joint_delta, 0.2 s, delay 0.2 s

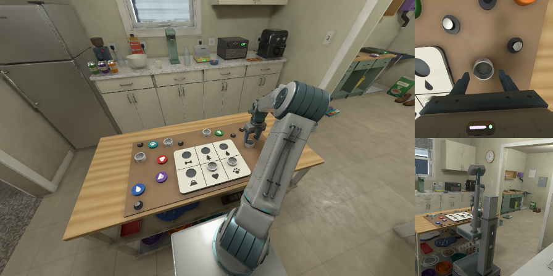R joints 52 36 22 94 -16 53 -22, 498 -316 64, -1 1 -100, -2 -100 -1, 68. Torso joints 414. Base. Camera 2 125 650, 69 -22 -69, -30 -95 0

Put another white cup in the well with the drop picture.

R498502498503498493502500 B500500500
